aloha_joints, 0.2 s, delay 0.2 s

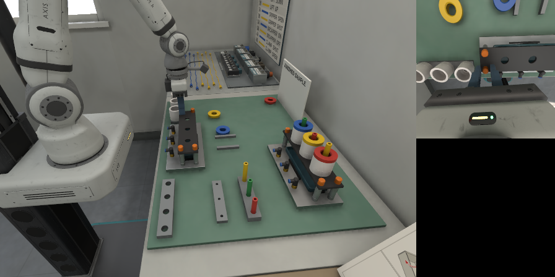R joints -29 13 137 1 30 24, 360 170 915, 0 1 -100, 7 -100 -1, 21. Torso joints 488. Base. Camera 416 -538 1302, 4 80 -59, 100 -7 -3
[-0.510, 0.228, 2.391, 0.016, 0.522, 0.427, 0.19, 0.488, 0.000, 0.000, 0.000]

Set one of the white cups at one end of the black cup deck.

[-0.579, 0.193, 2.354, -0.003, 0.593, 0.415, 0.19, 0.488, 0.000, 0.000, 0.000]
